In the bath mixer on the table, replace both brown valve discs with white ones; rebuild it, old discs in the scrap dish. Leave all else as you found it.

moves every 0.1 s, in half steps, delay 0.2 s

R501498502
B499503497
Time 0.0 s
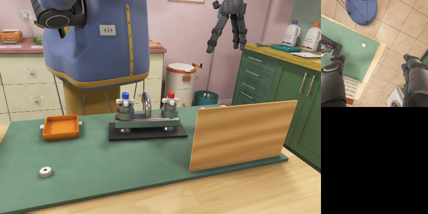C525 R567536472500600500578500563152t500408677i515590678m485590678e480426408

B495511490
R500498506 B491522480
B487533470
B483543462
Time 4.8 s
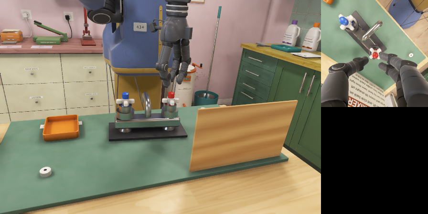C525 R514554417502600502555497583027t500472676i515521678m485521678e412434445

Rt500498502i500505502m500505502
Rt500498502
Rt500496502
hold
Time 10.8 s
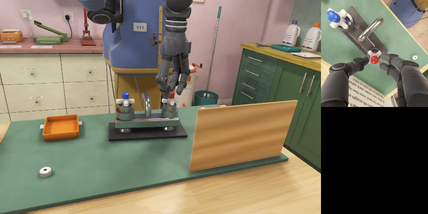C525 R514563417502600502555497583026t500475676i515524678m485524678e413439442

Rt500504500i500496500m500496500
Rt500504500m500496500
Rt500504500i500496500m500496500
Rt500499500i500496500m500496500
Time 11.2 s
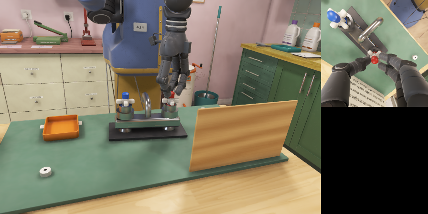C525 R514563417502600502555498583017t500480676i515520678m485519678e413439442

Rm500496500
Ri500496500m500496500
Ri500496500m500496500
Rm500496500
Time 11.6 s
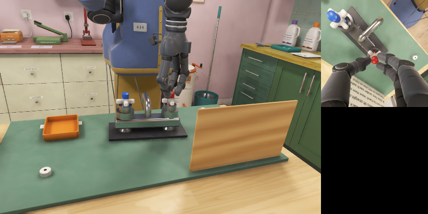C525 R514563417502600502555498583014t500479676i515516678m485515678e413439442

Ri500496500m500501500
Ri500496500
Ri500496500
Rt500502500i500500499m500498500
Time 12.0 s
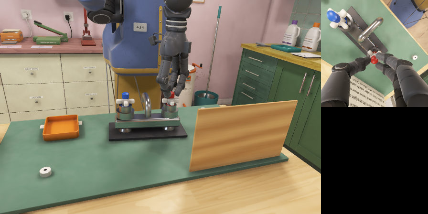C525 R515563417502600502555497583012t500479677i515512678m485514678e413439442

Rt500503499i500500499m500496499
R503490503
R503480503i500498499
R501466504
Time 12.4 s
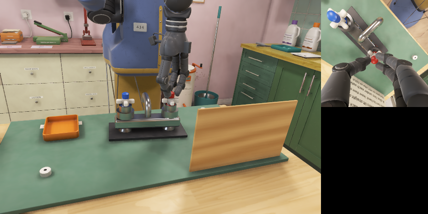C525 R515563417502600502555497583011t500479676i515512678m485513678e413439442

R503460501
R510462498i500498500e508482510
R523472492
R539498486
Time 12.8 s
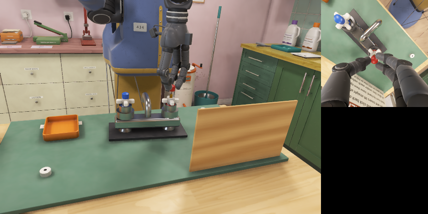C525 R515556417502600502555497583011t500479676i515512677m485513678e413435444

R554528478
R563556473499500503500
R563572473e576546470
R559584476e570552470
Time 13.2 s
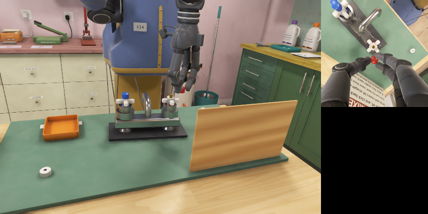C525 R525561412501600502555498583011t500479676i515511678m485513678e425438441

R550588480496500499500t500503499
R539592484i500498499
R530592489
R518576496e530552478
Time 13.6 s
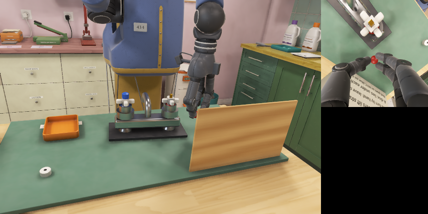C525 R536580407500600501555499583011t500479676i515511678m485513678e439450435

R508556499
R501534502
R501520504
R501508502498500501500
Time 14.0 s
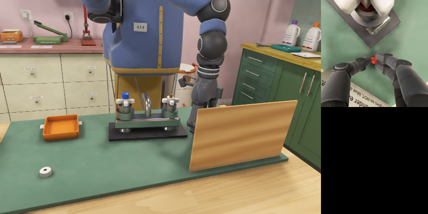C525 R538592406500600501555499583010t500479676i515511678m485513678e443457432

hold
Ri500499500
hold
Rt500504499i500498499
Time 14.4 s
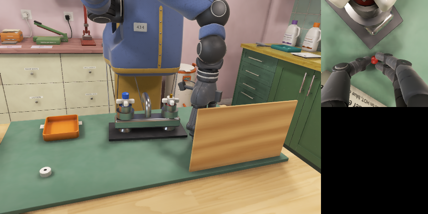C525 R538594406500600500555500583010t500479676i515511678m485513678e443459431

Rt500505499i500497499m500496499
Rt500504499m500497499
R501500504498500501500t500501500i500499500m500499500
R501500504496500501500t500499500i500501500m500501500
Rt500497500i500503500m500503500
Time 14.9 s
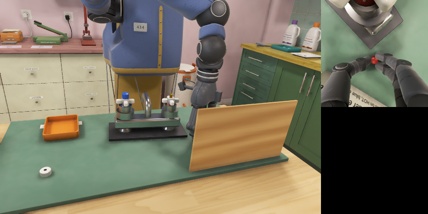C525 R538594406500600500555500583010t500480677i515511678m485513678e443458431

Rt500496500i500504500m500504500
R503502501t500495500i500505500m500505500
Rt500492500i500514500m500512500
Rt500496500m500510500
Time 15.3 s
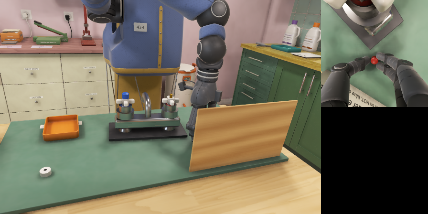C525 R538595406499600499555502583017t500476677i515514678m485516678e444458432

Rm500509501
R501484502m500504501
R499468503t500497500i500505501m500506500
R496446506t500495500i500506501m500506500
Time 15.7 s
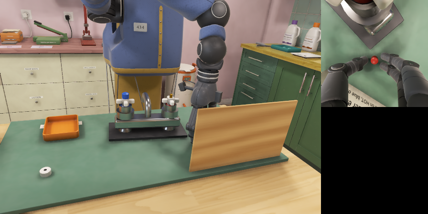C525 R538594406499600499555502583034t500471677i515527678m485527678e444458432

R487430511e480460516
R473414518502500499500i500503500m500502500e463450520
R460406525504500499500e444448522
R451404530504500499500e435450526
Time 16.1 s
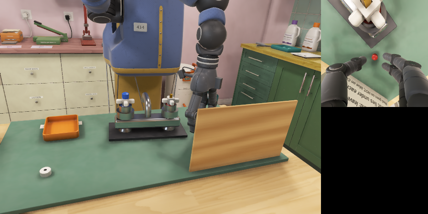C525 R536583407500600498555502583043t500466677i515532678m485532678e441452434

R448408534504500499500e431452527
R445420535506500500500e430458525
R445434535
R453464530504500501500
